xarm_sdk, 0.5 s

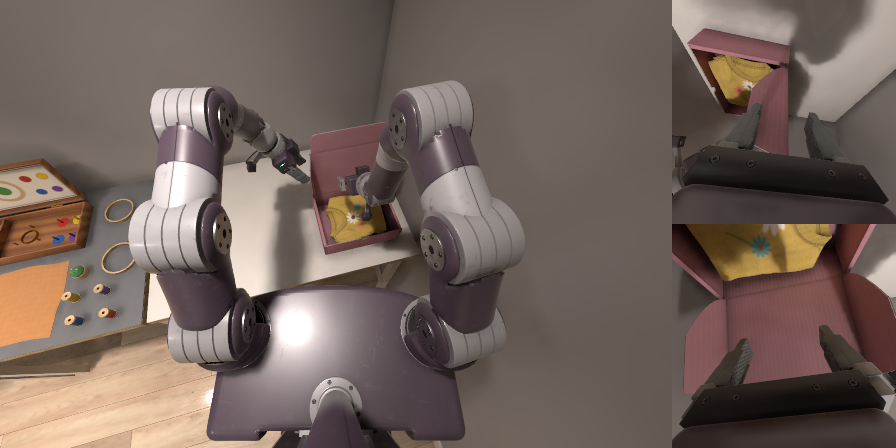R 522 -62 986, 71 18 -69, -25 97 0, 94. L 539 104 1005, 12 -47 -87, 97 24 0, 62. Base. Head 0 62. Camera 8 1 1648, 47 0 -88, 0 -100 0
right.set_servo_cartesian([522.3, -62.1, 986.4, -179.9, 46.8, -165.6])
right.set_gripper_position(850)
left.set_servo_cartesian([538.9, 104.1, 1005.4, 179.7, 29.3, 103.5])
left.set_gripper_position(562)
base.move(0.0, 0.0, 0.0)
head.move(-0.1, 61.9)

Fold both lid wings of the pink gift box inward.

right.set_servo_cartesian([511.8, -117.5, 1018.0, -179.7, 44.1, -165.3])
left.set_servo_cartesian([538.9, 103.6, 1005.4, 179.7, 29.3, 103.5])
